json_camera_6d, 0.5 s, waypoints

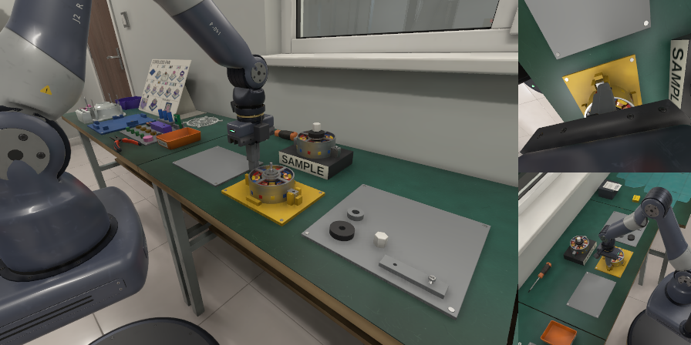R -13 -17 671, 5 89 45, 71 -35 61, 0. Base. Camera 343, -6 -89 -45
{"arm": {"position": [-0.013, -0.017, 0.671], "rotation": [-0.699, -0.289, 0.654, 0.713, -0.349, 0.608], "gripper": 0.000}, "base": [0.000, 0.000, 0.000]}

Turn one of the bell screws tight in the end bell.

{"arm": {"position": [-0.020, -0.018, 0.673], "rotation": [-0.943, 0.194, -0.271, -0.329, -0.415, 0.848], "gripper": 0.000}, "base": [0.000, 0.000, 0.000]}
